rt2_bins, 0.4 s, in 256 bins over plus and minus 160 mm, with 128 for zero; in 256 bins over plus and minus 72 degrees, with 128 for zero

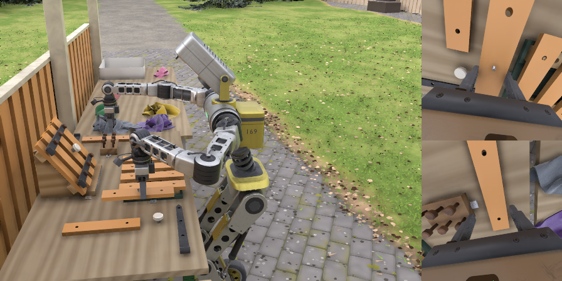R 569 -425 80, 0 1 -100, 1 -100 -1, 75. L 379 305 84, 0 0 -100, 3 -100 0, 55. Base. Camera 297 1657 818, -11 -92 -37, -99 12 1

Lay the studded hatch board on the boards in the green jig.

0 134 118 108 128 128 128 80 115 55 136 128 128 128 150 128 128 128
